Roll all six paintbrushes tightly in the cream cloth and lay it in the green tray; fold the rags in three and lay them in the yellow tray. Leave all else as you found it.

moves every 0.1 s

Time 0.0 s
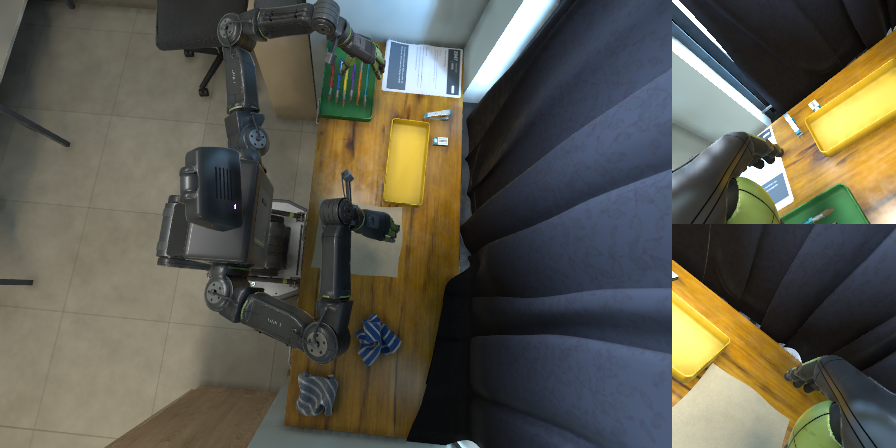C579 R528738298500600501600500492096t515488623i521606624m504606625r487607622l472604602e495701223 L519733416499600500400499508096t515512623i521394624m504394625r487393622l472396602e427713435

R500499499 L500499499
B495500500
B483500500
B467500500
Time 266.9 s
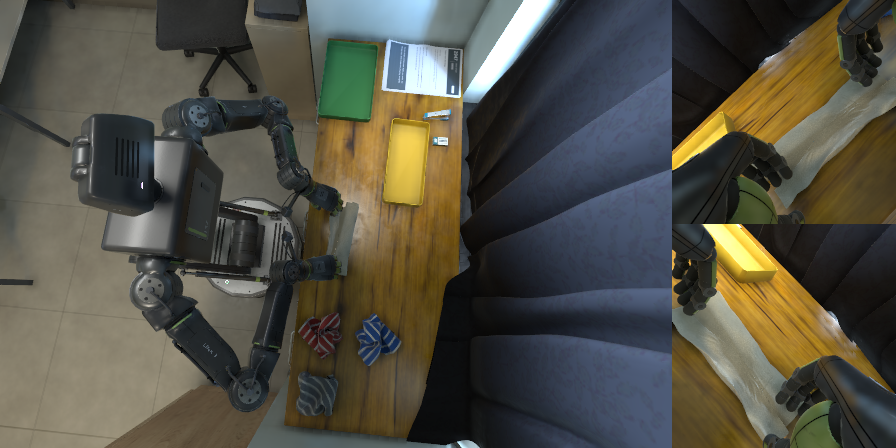C579 R491778272501600502598499517032t515523624i521570625m504570625r487571622l472573609e447715193 L490780318499600495405501531034t515478625i521429625m504429625r487428622l473426610e446757397

R509484483t500497500i500503500m500503500r500503500l500503500 L508485501t500505500i500495500m500495500r500496500l500496500
R510485483499500500500 L508486500t500505500i500495500m500496500r500495500l500495500
R509485483t500496500i500503500m500503500r500503500l500503500 L508486500t500505500i500495500m500496500r500495500l500495500
R508485483 L508486501t500505500i500495500m500495500r500495500l500495500
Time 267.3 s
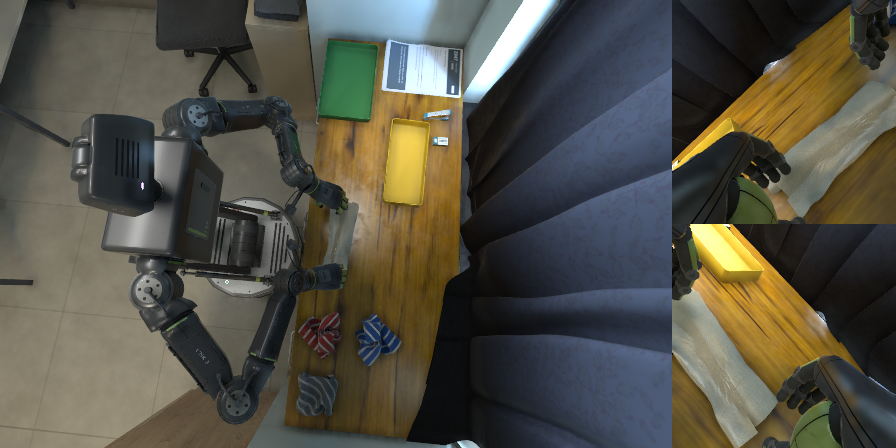C579 R496771264501600501598499517039t515520624i521574625m504574625r487574622l472576609e443710189 L494773318499600495405501531047t515484625i521422625m504422625r487422622l472419610e450755396

R509485484499500500500t500497500i500503500m500503500r500503500l500503500 L508486501t500505500i500496500m500495500r500495500l500496500
R508487486 L507488501i500496500r500496500l500496500
R507488488r500502500e495488496 L506490501t500504500m500497500r500497500
R504491492t500499500i500501500e496492497 L504492501r500498500
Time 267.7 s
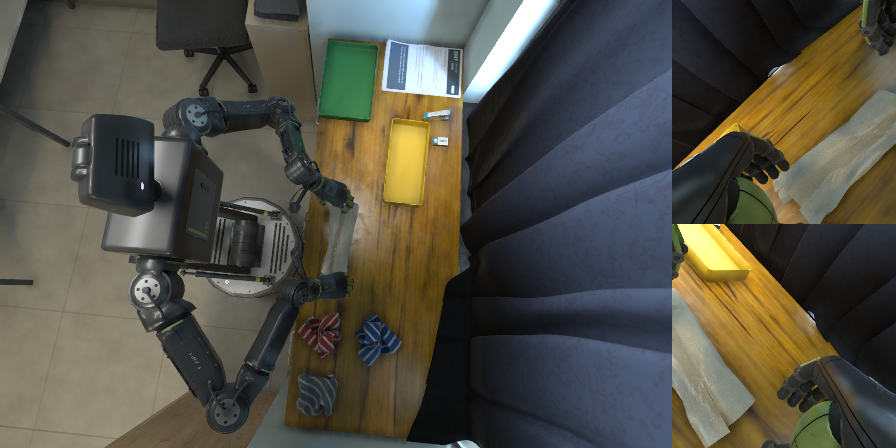C579 R499766258500600500598500517045t515517624i521577625m504577625r487577622l472579609e439706186 L498768319499600495405501531057t514489625i521417625m504417625r487416622l472414610e453752395

R503493494499500500500 L503494501
L501497500
hold
hold
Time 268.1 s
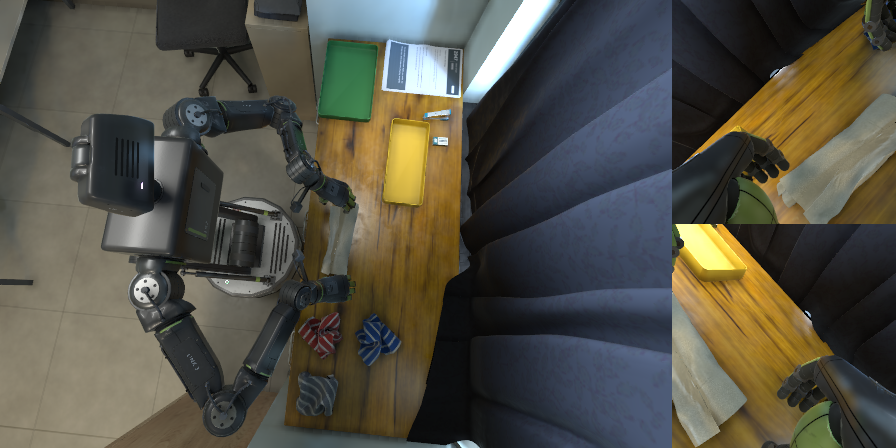C579 R500764256500600500598500517046t515516624i521577625m504577625r487578622l472579609e439705185 L499767319499600495405501531060t514491625i521416625m504416625r487415622l472414610e454752395

L499499501
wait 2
R500497497 L499500497500499498500t501500500i499501500r500501500l500501500
R502496492 L500501493499499496500t501495500i499503500m501502500r500504500l500504500
R504494486 L500503489499499493500t500496500i500503500m500504500
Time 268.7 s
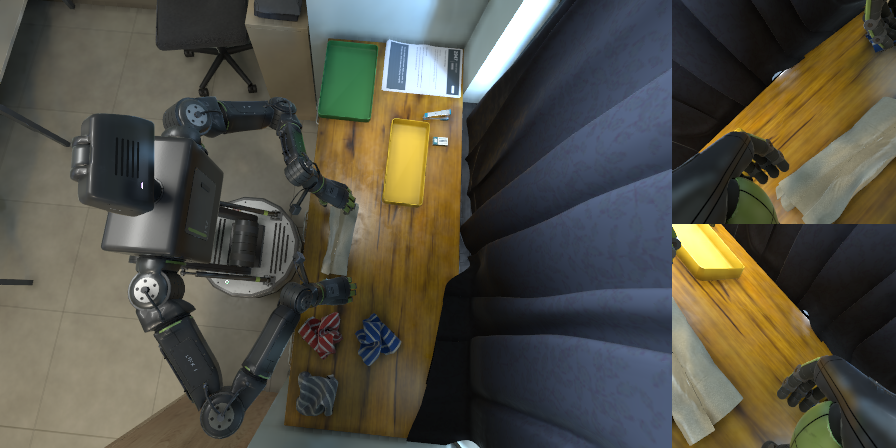C579 R501763254500600500598500517046t515516624i521577625m504577625r487578622l472579609e438704185 L499767317503600495405505530056t515489625i521418625m504417625r487418622l472417610e454752394

R505493482 L501504486499498491500t500494500i500503500m500502500r500506500l500505499
R507492477 L501506482498497488500i500504500m500504500l500502500
R508491474 L502507479498496486500t500496500i500505500m500505500r500505500l500504500
R509490473 L502508478498496486500t500496500i500505500m500505500r500505500l500505500
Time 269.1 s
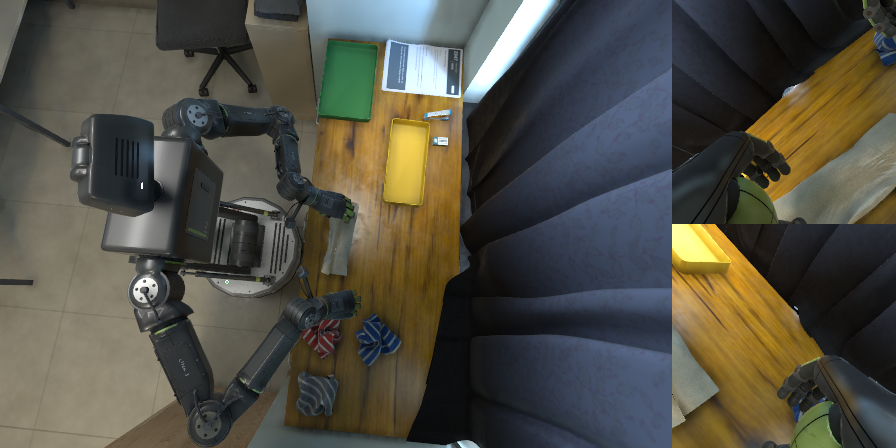C579 R505760243500600500598500517046t515516624i521577625m504577625r487578622l472579609e432703181 L501770308521597493406522525046t515484625i521423625m504422625r487424622l472421609e452757389

R509489472 L502508478497496486500t500496500i500505500m500505500r500505500l500504500
R508490472 L501512480497497486500t500496500i500505500m500505500r500505500l500504500
R508490473500500500500 L500515483497497486500t500495500i500505500m500505500l500504500
R507490477 L498517487498498487500t500498500i500501500m500501500e488511495
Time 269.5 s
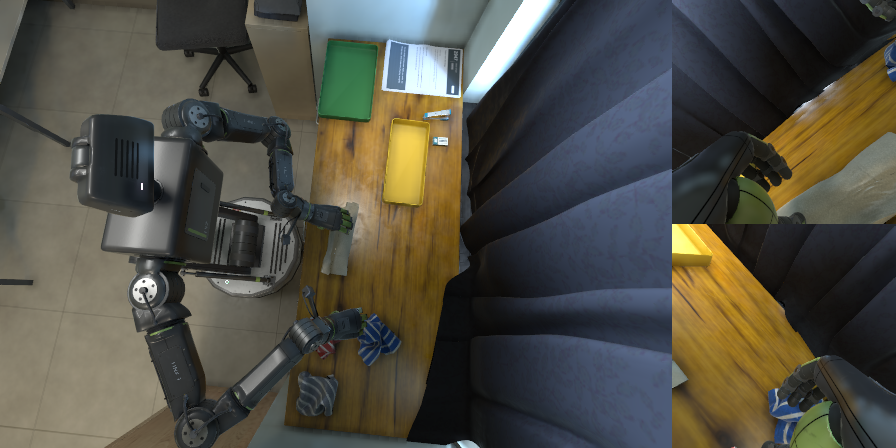C579 R508757232500600500598500517046t515516624i521577625m504577625r487578622l472579609e426701178 L502775300539592491410540520036t515479625i521429625m504428625r487429622l472426609e447763383

R506492482 L497517491498499489500t500493499i500503500m500502500
R505494486500500500500 L498514495498499492500t500499500i501500500m500501500
R503495490 L499510497498500495500t500494499i500503500m500502500
L499505499499500497500t500501500i500500501
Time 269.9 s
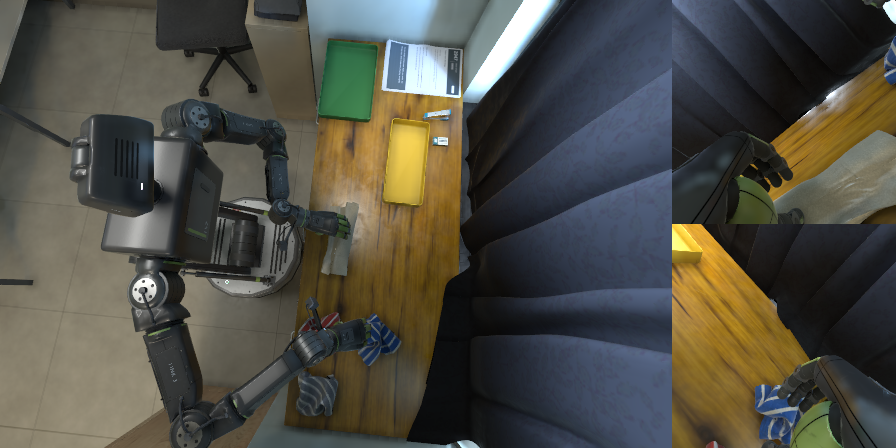C579 R511754225500600500598500517046t515516624i521577625m504577625r487578622l472579609e424701178 L502781297550586489416551518029t515474624i521431625m504430625r487429622l472428609e443766382

Li499500500
R499499501 Li500499500
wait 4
R499499502
hold
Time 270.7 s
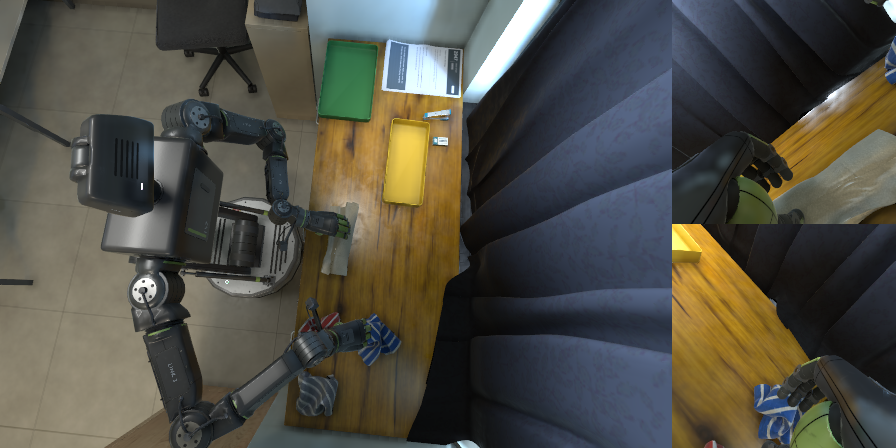C579 R511754225500600500598500517046t515516624i521577625m504577625r487578622l472579609e424701178 L502782297550586489416552518031t515476624i521430626m504430625r487429622l472428609e443767382

hold
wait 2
L499500501
L499501501
L499502501
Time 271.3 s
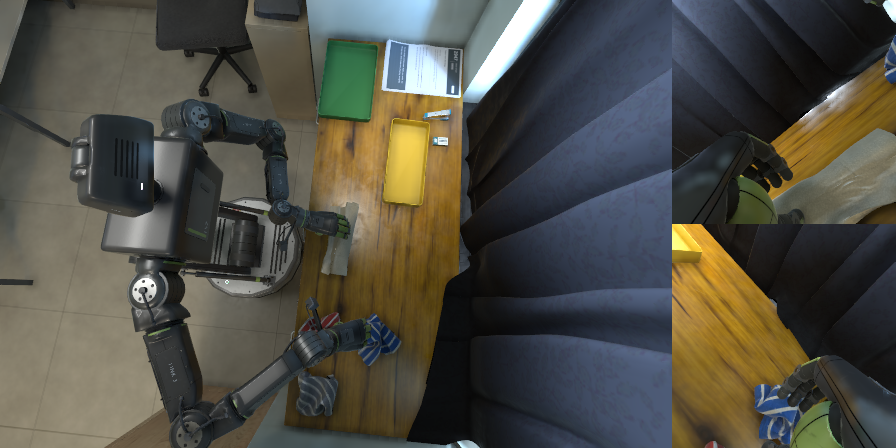C579 R511754225500600500598500517046t515516624i521577625m504577625r487578622l472579609e424701178 L502782297550586489416552518031t515476624i521430626m504430625r487429622l472428609e443767382

L499502501
L499502501
hold
L500502501
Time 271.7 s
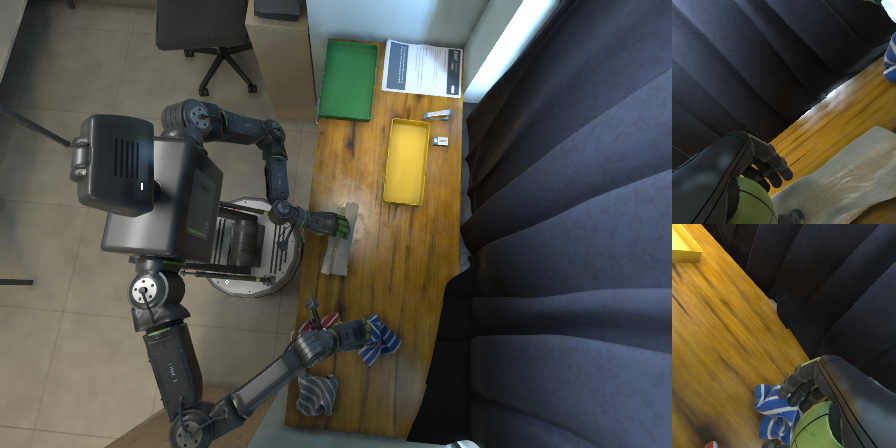C579 R511754225500600500598500517046t515516624i521577625m504577625r487578622l472579609e424701178 L502783297551586489416552518031t515476624i521430626m504430625r487429622l472428609e442767382

L500502501
L499502501
L499502501
L499502501
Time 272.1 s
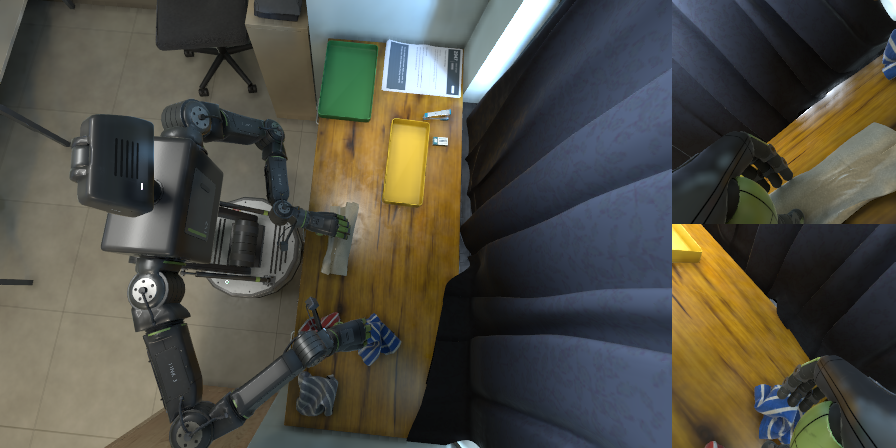C579 R511754225500600500598500517046t515516624i521577625m504577625r487578622l472579609e424701178 L502784297550586489416552518031t515476624i521430626m504430625r487429622l472428609e442767382

L499501500
L499501500
L499502501
L500502501
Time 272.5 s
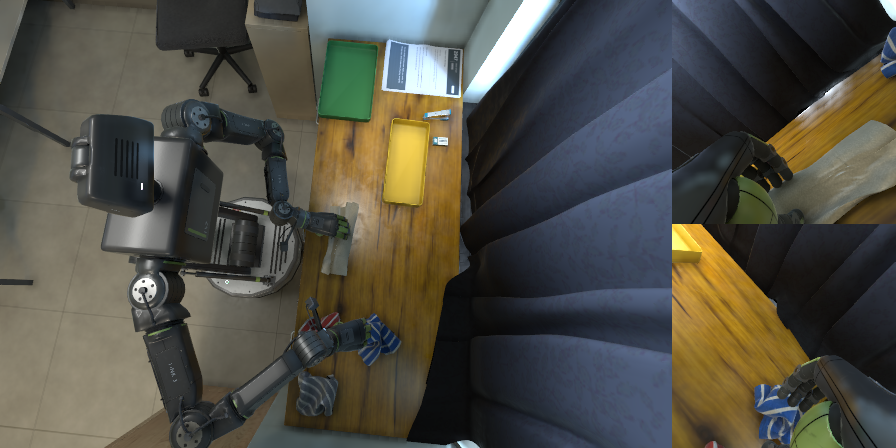C579 R511754225500600500598500517046t515516624i521577625m504577625r487578622l472579609e424701178 L502786297550586489416552518031t515476624i521430626m504430625r487429622l472428609e441768382

L500502501
L499501501
L499501501
L499501501
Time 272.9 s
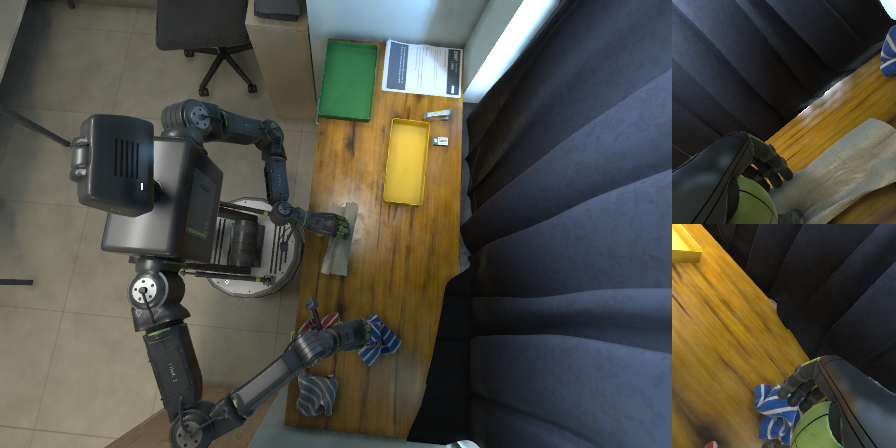C579 R511754225500600500598500517046t515516624i521577625m504577625r487578622l472579609e424701178 L502786297550586489416552518030t515475624i521430626m504430625r487429622l472428609e441768382

L500501501
L500499501
hold
Lt499502501
Lt499502501
L499499501
Lt499503500
Ll500499500
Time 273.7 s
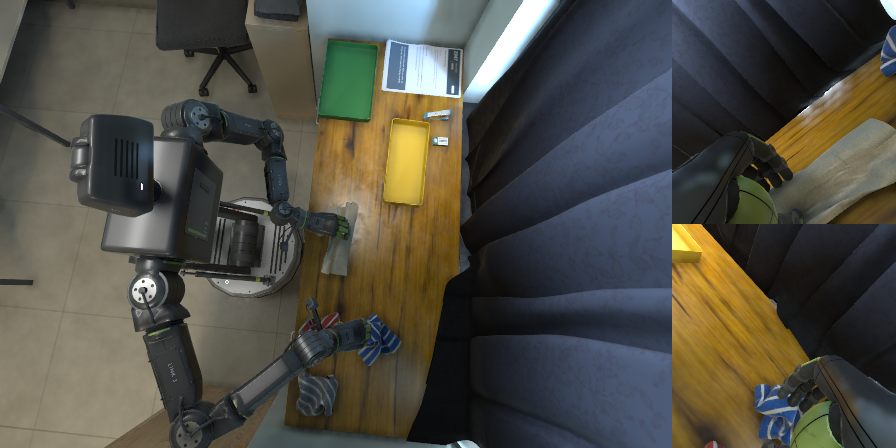C579 R511754225500600500598500517046t515516624i521577625m504577625r487578622l472579609e424701178 L502786297550586489416552518030t515476624i521430626m504430625r487429622l472428609e441768382

L499500501500500501500t500504500
L499500501500500502500t500505500i500498500m500498500r500498500l500498500
L498499501501500503500
L498499501501500504500t500508501i500497500m500497500r500497500l500498500
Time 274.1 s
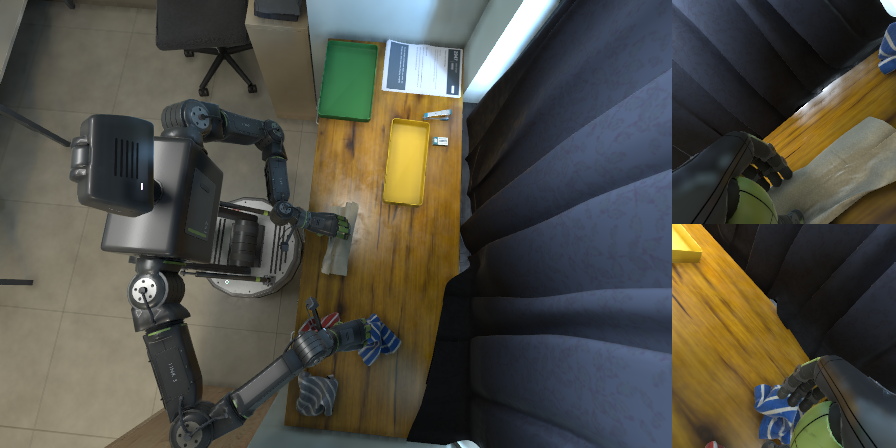C579 R511754225500600500598500517046t515516624i521577625m504577625r487578622l472579609e424701178 L501786297547588490414548518033t515477624i521428626m504428625r487428622l472426609e441768382

L498499501501500505500
L498499501501500505500t500509501i500497500m500497500r500497500l500497500
L498500501501500504500t500509500m500498500r500498500
L498500501501500503500t500510500i500497500m500497500r500497500l500497500
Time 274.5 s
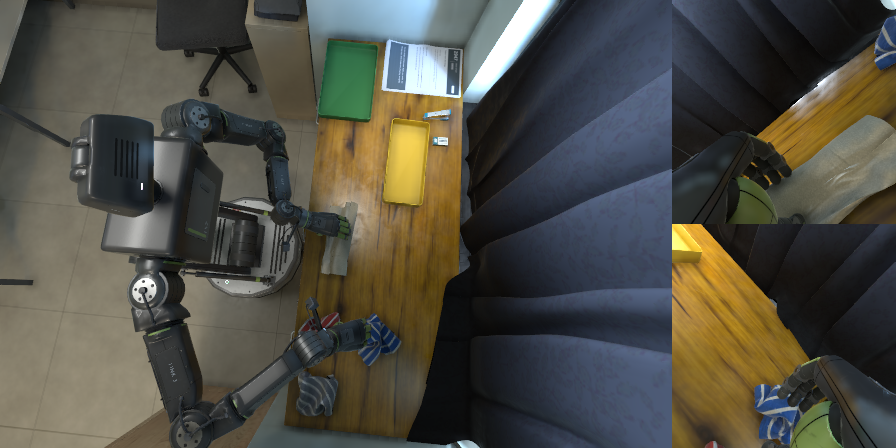C579 R511754225500600500598500517046t515516624i521577625m504577625r487578622l472579609e424701178 L501786297542590491412543519041t515481624i521425626m504425625r487425622l472423609e443767381

L497500501500500503500
L497501501500500503500t500510500i500497500m500497500r500497500l500497500
L498501501501500503500
L498501501501500503500t500510500i500497500m500497500r500497500l500497500
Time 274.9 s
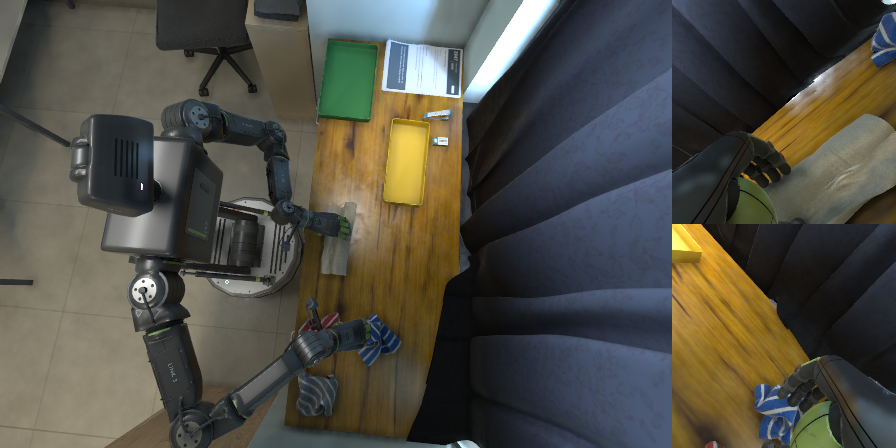C579 R511754225500600500598500517046t515516624i521577625m504577625r487578622l472579609e424701178 L500786297538592492410538519047t515485624i521422626m504422625r487422622l472420609e443767380

L497501501500500502500t501510500
L497501502500500502500t501511500i500497500m500497500r500497500l501497500
L497501502501500502500
L497501501501500502500t501511500i500497500m500497500r500497500l500497500
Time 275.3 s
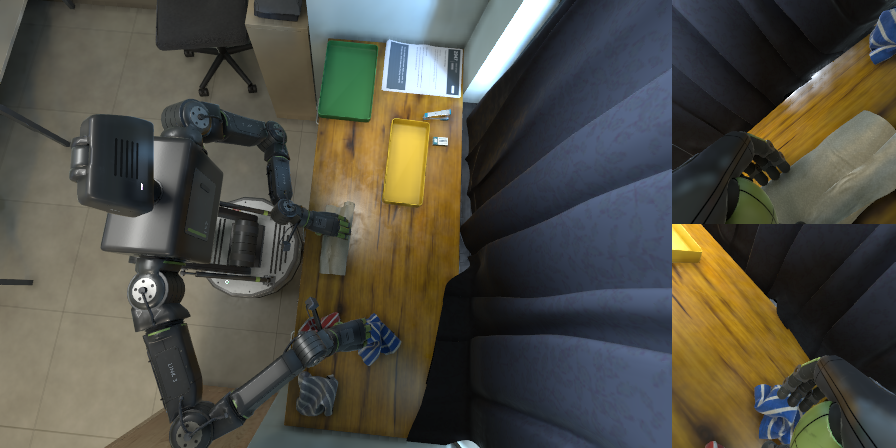C579 R511754225500600500598500517046t515516624i521577625m504577625r487578622l472579609e424701178 L499786298535594493409535520054t515489624i521419626m504419625r487419622l473417609e444767380

L497501501500500502500t500510500
L497501501500500502500t500511500i500497500m500497500r500497500l500497500
L497501502500500502500
L497502501500500502500t500511499i500497500m500497500r500497500l500497500
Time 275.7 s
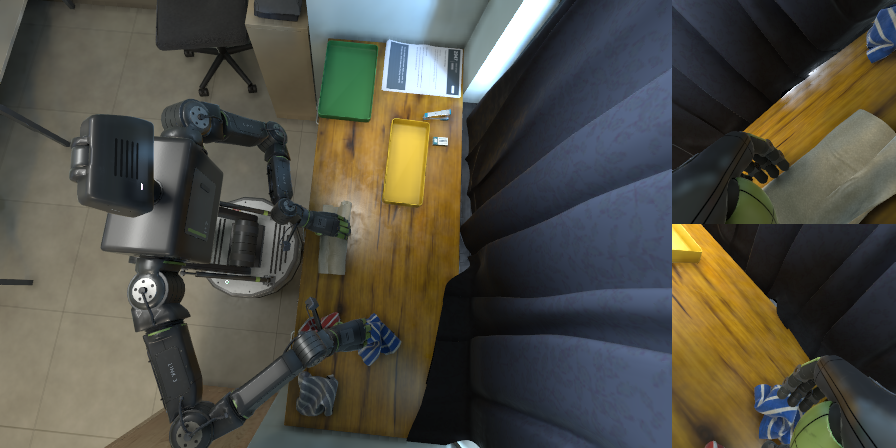C579 R511754225500600500598500517046t515516624i521577625m504577625r487578622l472579609e424701178 L499786298531595493407532520062t515493624i521416626m504416625r487415622l472413609e444766380

hold
L498502501501500501500i500498500m500498500r500498500
L497502502501500501500
L498502502500500501500
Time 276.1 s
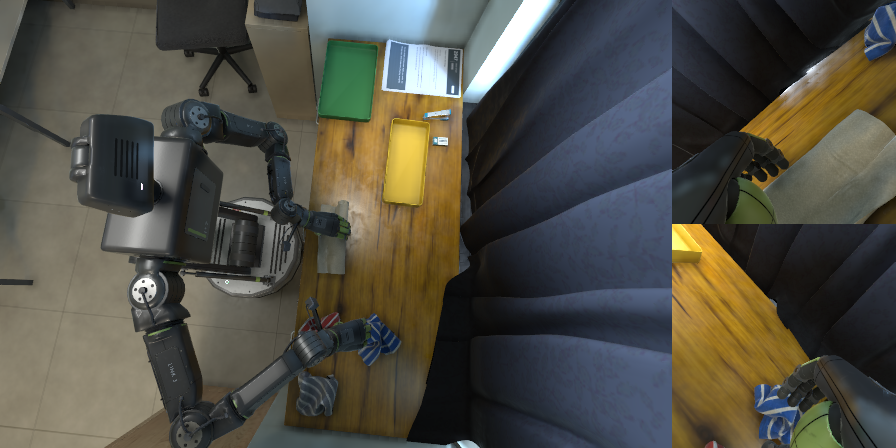C579 R511754225500600500598500517046t515516624i521577625m504577625r487578622l472579609e424701178 L498786298529595494407530520068t515497624i521414626m504414625r487413622l472411609e445766379

Lt501505500
Lt501504500
Lt500503500
Lt500502500
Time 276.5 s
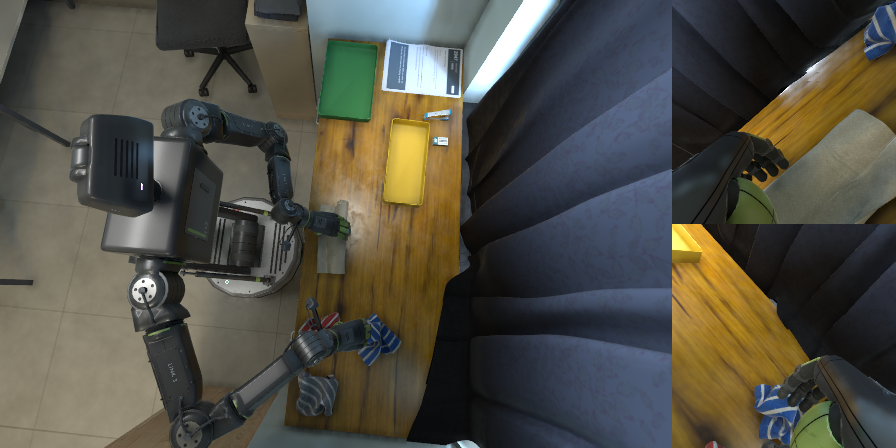C579 R511754225500600500598500517046t515516624i521577625m504577625r487578622l472579609e424701178 L498786298529596494407530520067t515496624i521414626m504414625r487413622l472411609e445766379

Lt500502500
Lt500501500
L499501501i500499500m500499500r500499500l500499500
L499500501501499501500t501500500
L500498501501499504500t500501500i500498500m500498500r500498500l500498499
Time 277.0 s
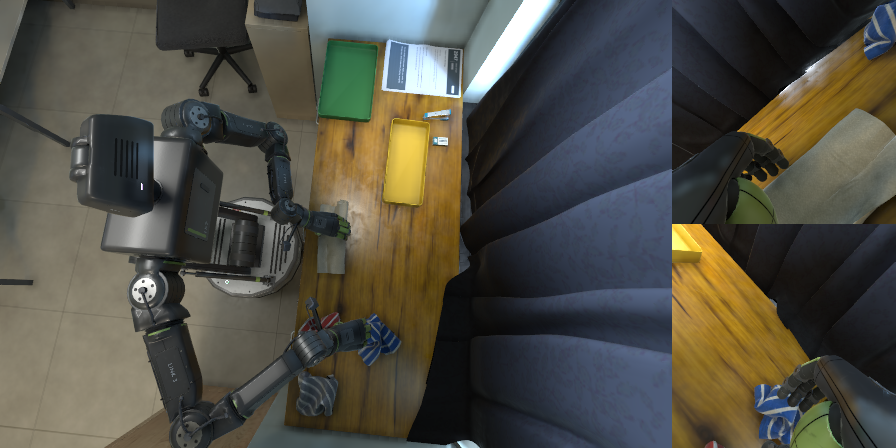C579 R511754225500600500598500517046t515516624i521577625m504577625r487578622l472579609e424701178 L498786298528596494406528520067t515496624i521413626m504413625r487413622l472411609e445766379

L501495501501498506500e509496493
L502493500501497508500t500499500i499500500m500501500r500503500l500502500e511495490
L504493499501496509500t500498500i500501500m500501500r500501500l500498499
L506495500501496509500t500499500i500499500m501500500r500502500l500499499
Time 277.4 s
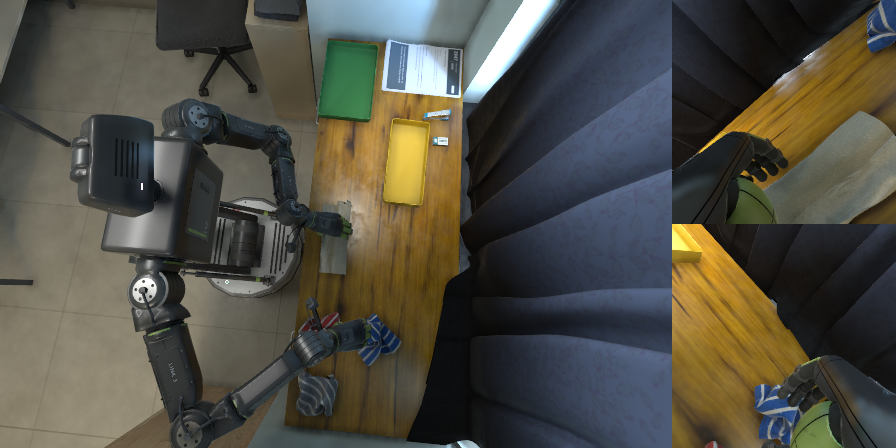C579 R511754225500600500598500517046t515516624i521577625m504577625r487578622l472579609e424701178 L499784298517599497403517516068t515495624i521413626m504413625r487414622l473415610e449765375

L507497500501496509500t500494500i500502500m500501500r500504500l499501499
L508500500501496509500t500496500i500503500m500502500r500502500l499498499
L508501499501496508500t500493500i500502500l499498499
L507504500501496508500t500498500i500503500m500503500r500501500l499496498
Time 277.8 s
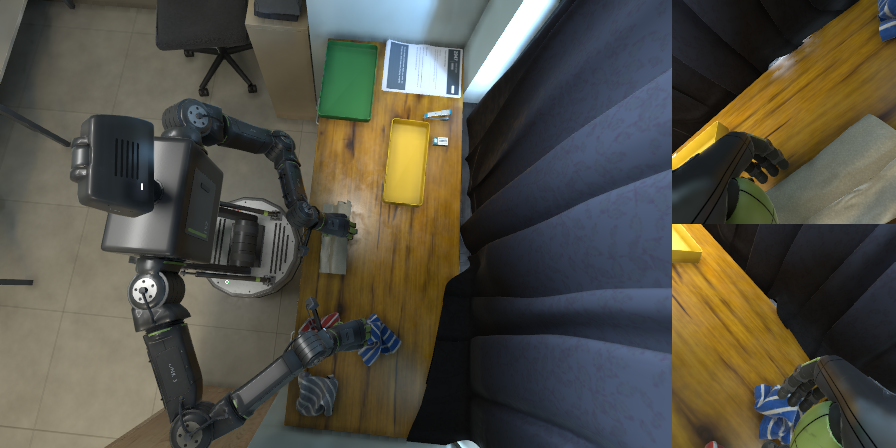C579 R511754225500600500598500517046t515516624i521577625m504577625r487578622l472579609e424701178 L502785297504600499401504511061t515491624i521415626m504414625r487416622l473417611e452763369

L504506500501497506500t500494500i500502500m500502500r500501500l499497498
L502507501501498502500t499500500i500503500m500502500l499496498
L500506501500499499500t500496500i500501500l499497498
L499505501t500502500m500501500l499497498
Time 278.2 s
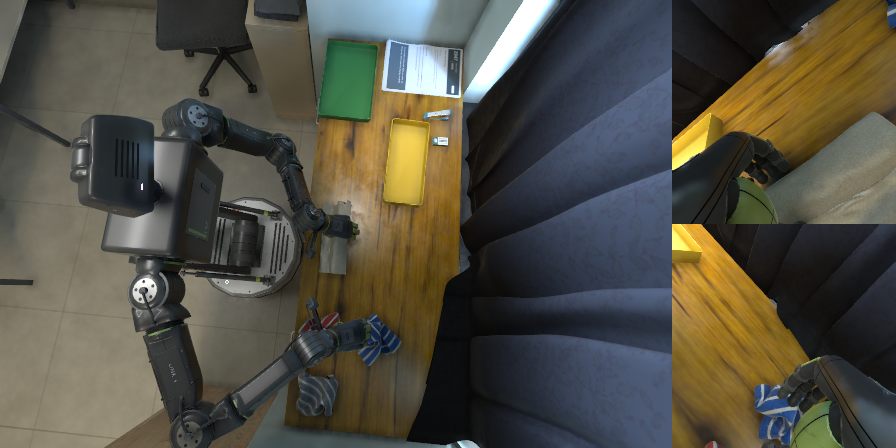C579 R511754225500600500598500517046t515516624i521577625m504577625r487578622l472579609e424701178 L503788297499600500400499507055t515487624i521417626m504417625r487417622l473418611e452763367

Ll499497498
L499500501500500499500l499497498
Ll499497498
Ll499497498
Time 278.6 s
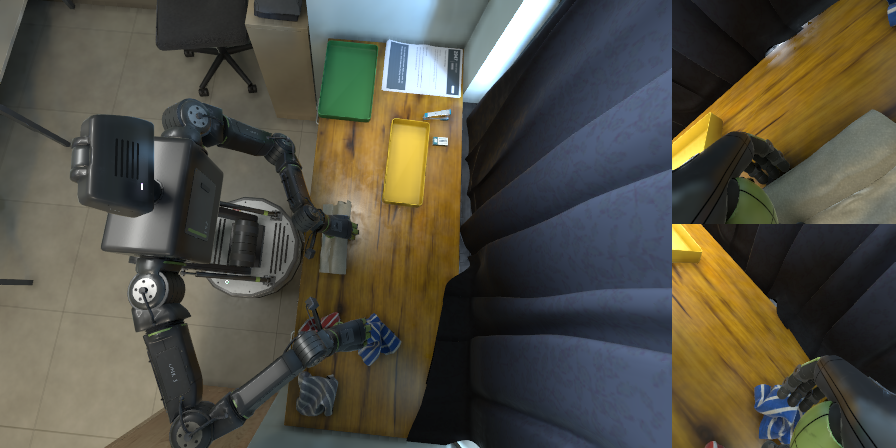C579 R511754225500600500598500517046t515516624i521577625m504577625r487578622l472579609e424701178 L503788297500600500400500507056t515489624i521417626m504417625r487417622l473418611e452764368

Ll499497498
Ll499497498
Ll499496498
Ll499496498
L500499501500500501500l499496498
L500498501500500502500l499496498
L501497500500500504500t500501500i500499500m500499500r500499500l499496498
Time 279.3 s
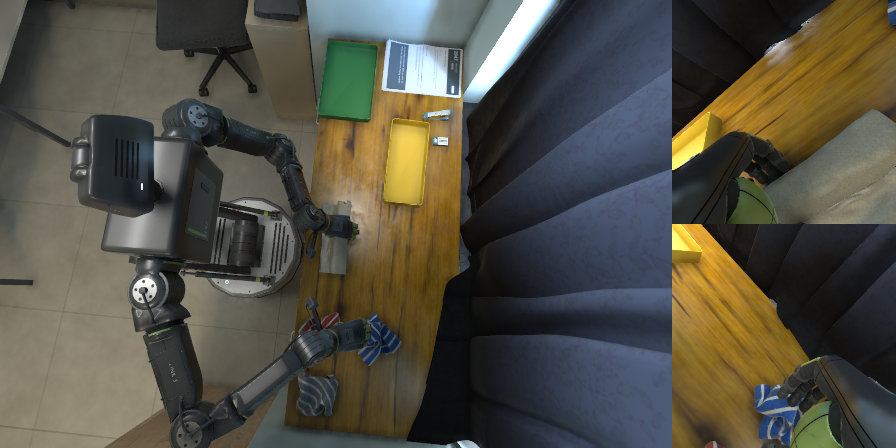C579 R511754225500600500598500517046t515516624i521577625m504577625r487578622l472579609e424701178 L503788297497600501400497507056t515489624i521417626m504417625r487417622l473418611e452763367

L501497500500499506500l499496498
L502497501500499507500l499496498
L501497501500500506500l499496498
L501497501500500504500t500496500i500501500m500501500r500502500l499499498
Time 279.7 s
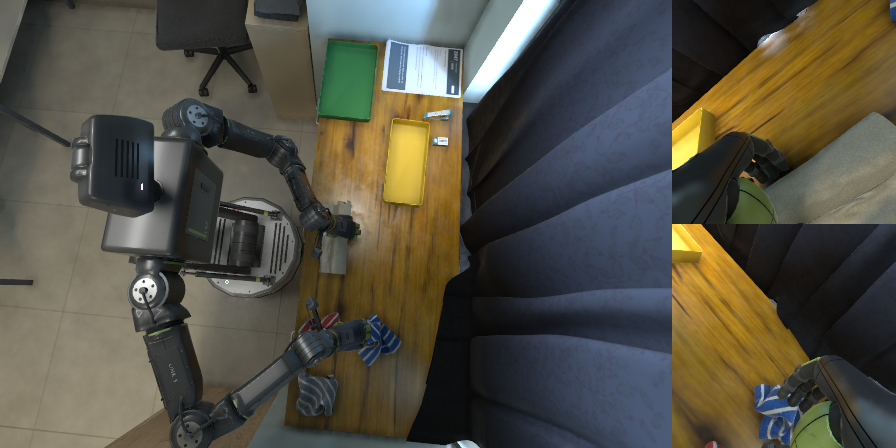C579 R511754225500600500598500517046t515516624i521577625m504577625r487578622l472579609e424701178 L504788297489599501401489507058t515489624i521416626m504416625r487416622l473418611e454762365

L500498501500500502500t500492500i500504500m500502500l499498498
L500499501t500498500i500501500m500501500r500503500l500501498
L501499501t500495500i500503500m500503500
Lt500499500i500501500m500501500r500506500l500505500
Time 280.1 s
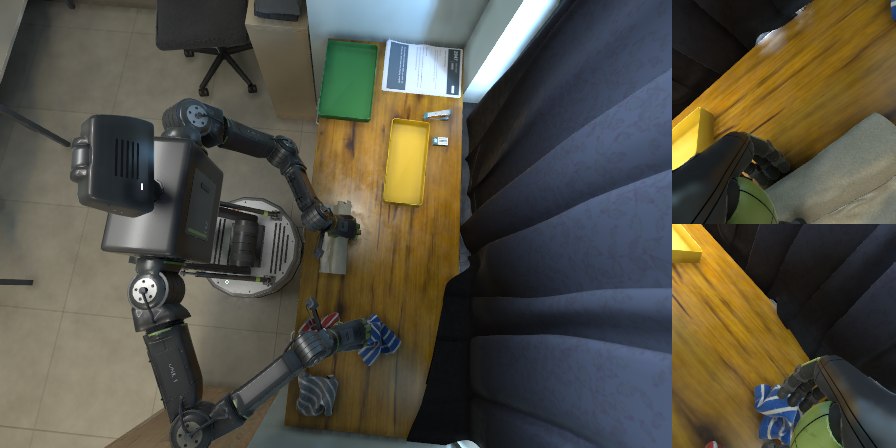C579 R511754225500600500598500517046t515516624i521577625m504577625r487578622l472579609e424701178 L504787297487599501401487507051t515485624i521419626m504418625r487419622l473418609e454761364

Lt500495500i500503500m500502500
L500499500t500499500i500501500r500505500l500504500
Lt500495499i500503499m500503499r500503500l500502500
L500499501t500499500i500501500m500501500l500502500
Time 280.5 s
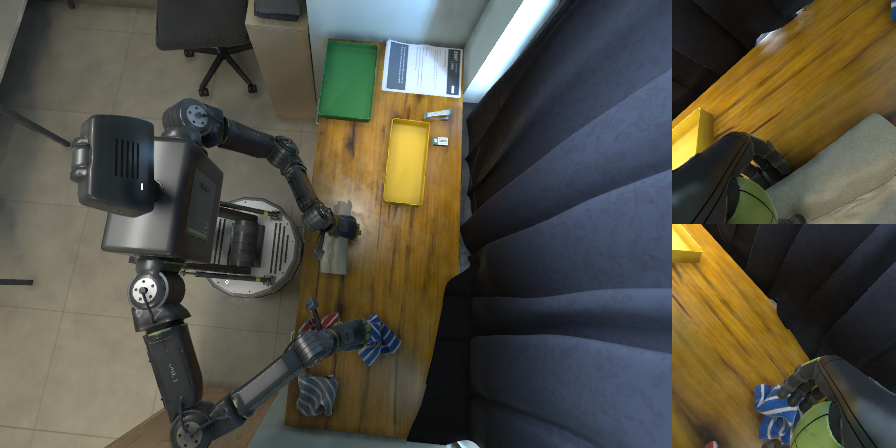C579 R511754225500600500598500517046t515516624i521577625m504577625r487578622l472579609e424701178 L504787297487599501401487507043t515480624i521422625m504421625r487425622l472423609e455761364

Lt500495500i500503500m500502500r500502500l500502500
Lt500501500i500501500m500500501
Lt500496500i500503500m500502500r500502500l500502500
Lt500491498i500505499m500503499r500502500l500502500
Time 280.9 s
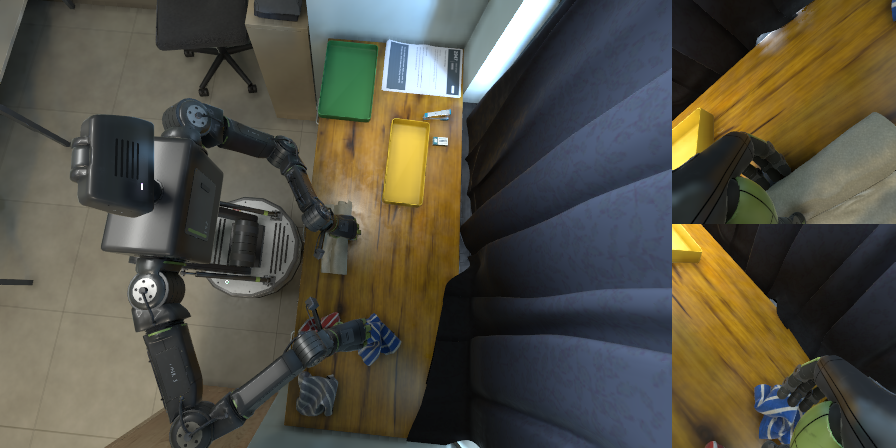C579 R511754225500600500598500517046t515516624i521577625m504577625r487578622l472579609e424701178 L504787297487599501401487507040t515479624i521424625m504422625r487427622l472425609e455761364

Lt500489498i500506499m500504499
Lt501490498i500506499m500503499r500502500l500502500
Lm500503500r500502500
Lt501493499i500505500r500502500l500502500
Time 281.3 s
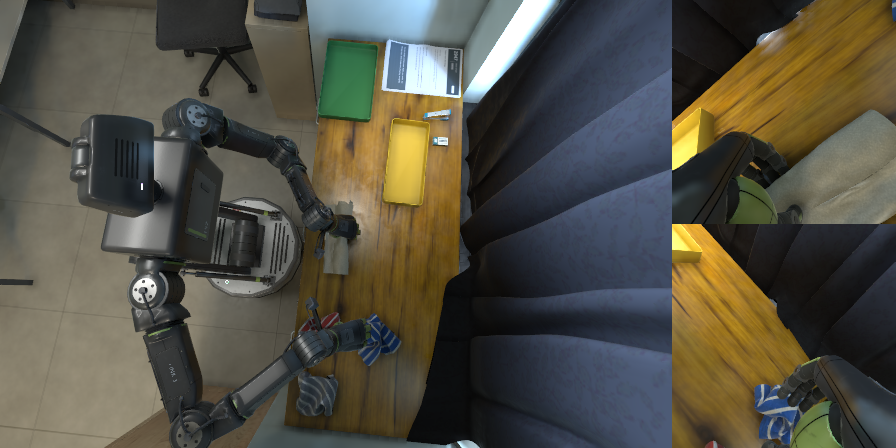C579 R511754225500600500598500517046t515516624i521577625m504577625r487578622l472579609e424701178 L504787297487599501401487507030t515472623i521428625m504426625r487429622l472427609e455761364

Li500504500m500502500r500502500l500502500
Lt500494499i500505500m500502500r500503500l500502500
Lt500495499l500502500
Lr500503500l500502500
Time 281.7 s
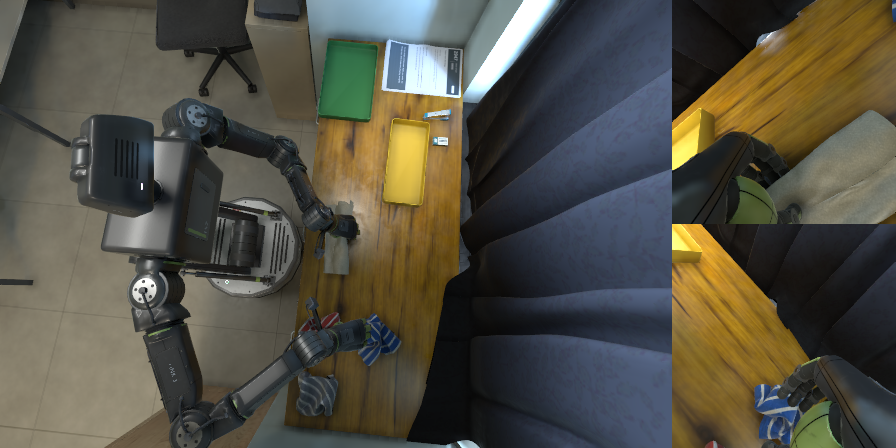C579 R511754225500600500598500517046t515516624i521577625m504577625r487578622l472579609e424701178 L504787297487599501401487507026t515471623i521430625m504428625r487431622l472430609e455761364

Lt500497500m500501500l500502500
Lt500498500i500502499
L499501501500500501500t500499500r500502500
Lt500499500i500501500l500501500
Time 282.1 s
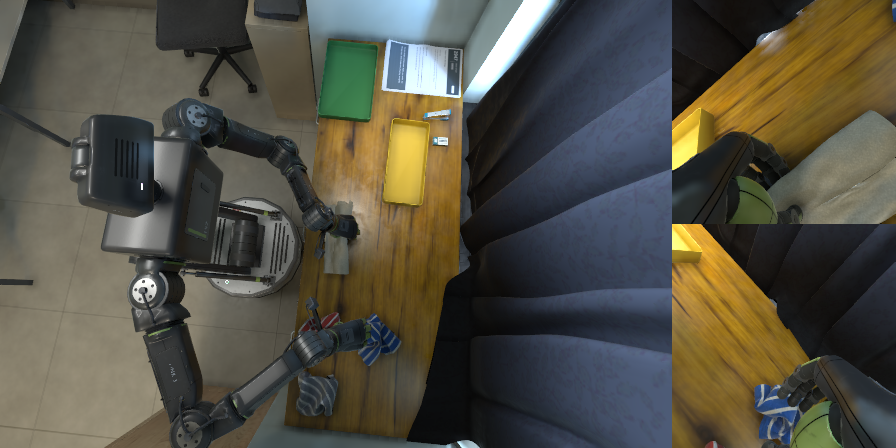C579 R511754225500600500598500517046t515516624i521577625m504577625r487578622l472579609e424701178 L505787297487599501401487507028t515472624i521430625m504429625r487432622l472431609e455761364

Lt500499500
Lt500499500i500501500
Lt500495499i500503499
Lt501490498i500505499m500502500
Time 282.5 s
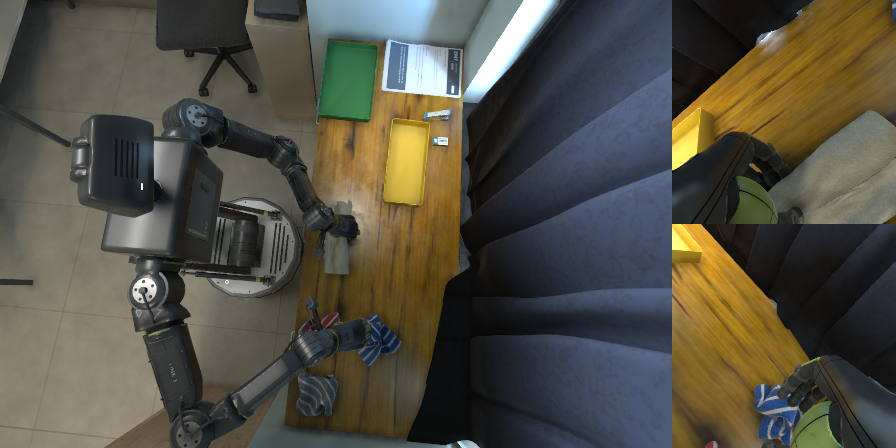C579 R511754225500600500598500517046t515516624i521577625m504577625r487578622l472579609e424701178 L505787297487599501401487507029t515474624i521429625m504429625r487433622l472432609e455761364

Lt501489498i500506499
Lt501490498
Lt500493498r500502499l501501500
Lt500495499i500504500
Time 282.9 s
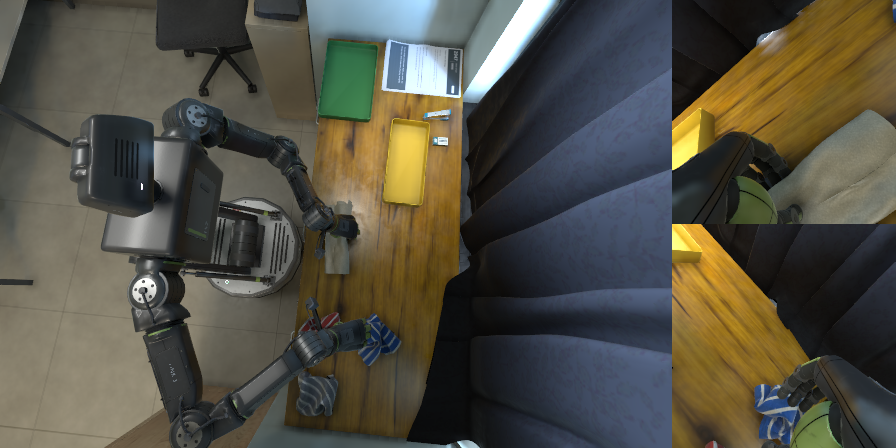C579 R511754225500600500598500517046t515516624i521577625m504577625r487578622l472579609e424701178 L505787297487599501401487507027t515472624i521430625m504430625r487434622l472432609e455761364

hold
hold
Ll500501500
hold
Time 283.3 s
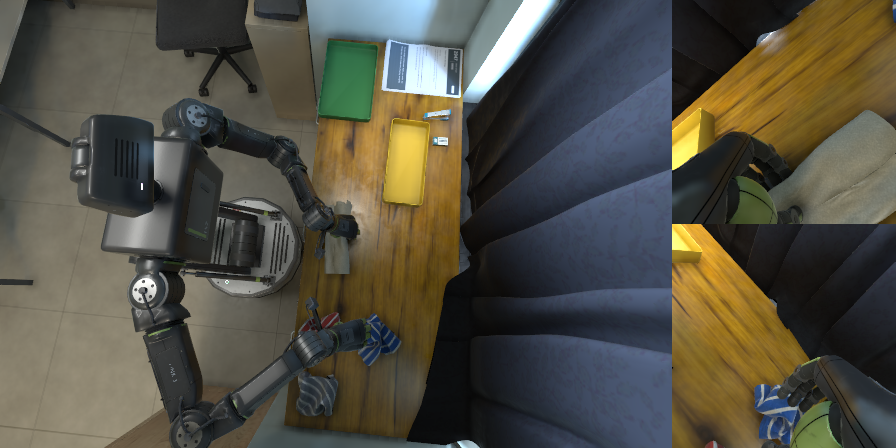C579 R511754225500600500598500517046t515516624i521577625m504577625r487578622l472579609e424701178 L505787297487599501401487507027t515473624i521430626m504430625r487434621l473433609e455761364

Lr500501500
hold
hold
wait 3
L500502501
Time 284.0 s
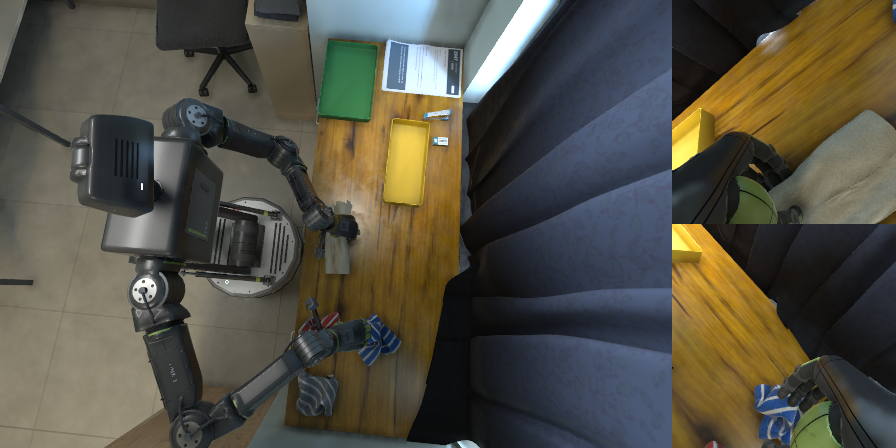C579 R511754225500600500598500517046t515516624i521577625m504577625r487578622l472579609e424701178 L505787297487599501401487507027t515473624i521430626m504430625r487434621l473434609e455761364

L502502500
L504501500t501493499
L506501500i500504499m500502500r500501500
L508501500t501492498
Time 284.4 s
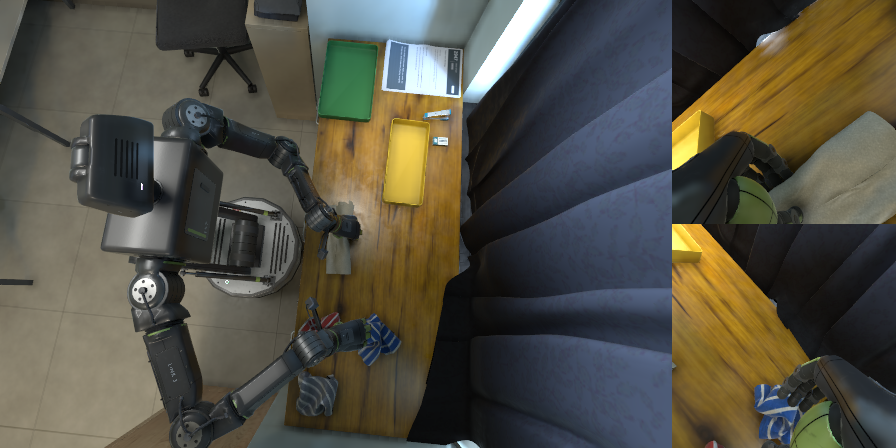C579 R511754225500600500598500517046t515516624i521577625m504577625r487578622l472579609e424701178 L507787297486599501401486507027t515473625i521432625m504431625r487435621l473434609e456760363

L510501499r500502500l500501500
L512501499
L513501498
L513501499
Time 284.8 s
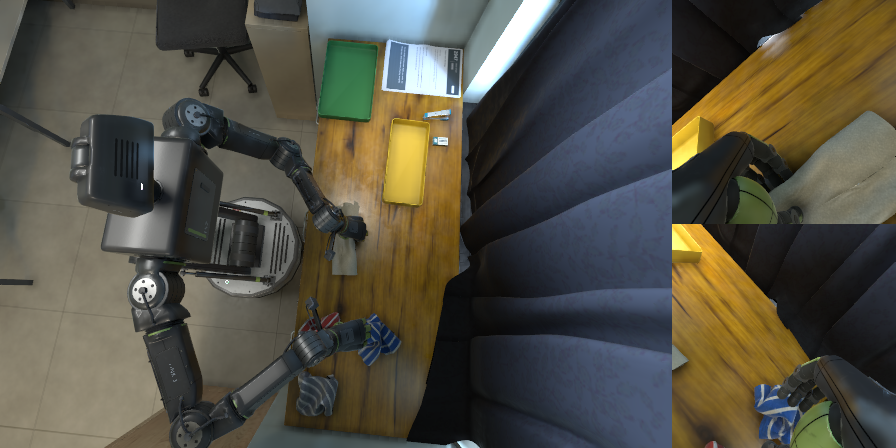C579 R511754225500600500598500517046t515516624i521577625m504577625r487578622l472579609e424701178 L512787296486599501401486507027t515473624i521432625m504431625r487436622l473434609e458758361

L513500499e507493497
L514500499
L514501499
L513500498
